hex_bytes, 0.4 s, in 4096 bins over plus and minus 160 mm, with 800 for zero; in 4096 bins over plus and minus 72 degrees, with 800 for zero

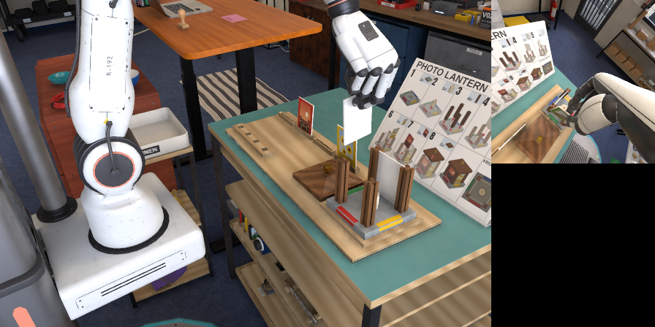R 231 396 859, -9 97 21, 61 22 -76, 0, tips 21 49 177, 30 67 170, 5 65 168, -14 61 79, -31 60 72. Base. Camera 688, -4 54 84, 100 7 0

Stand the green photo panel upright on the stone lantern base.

75791F8747FD8318C2FFF800800800800800800800800800800800800800800800800800800
